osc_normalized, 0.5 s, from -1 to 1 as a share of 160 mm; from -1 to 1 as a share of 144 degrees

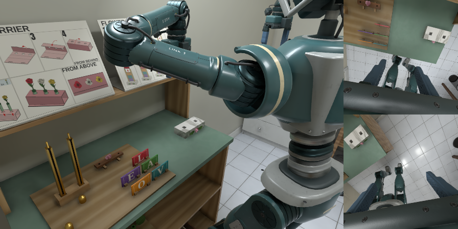R 355 -219 465, 0 0 -100, 0 -100 0, 110. L 378 250 399, 0 0 -100, 34 -94 0, 64. Base. Camera -320 621 639, 79 -40 -47, -45 -89 1

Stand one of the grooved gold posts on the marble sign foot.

[0.000, 0.000, 0.000, 0.000, 0.000, 0.000, -1.00, -0.054, 0.739, -0.201, 0.001, -0.001, 0.188, 0.20, 0.002, -0.001, 0.000]
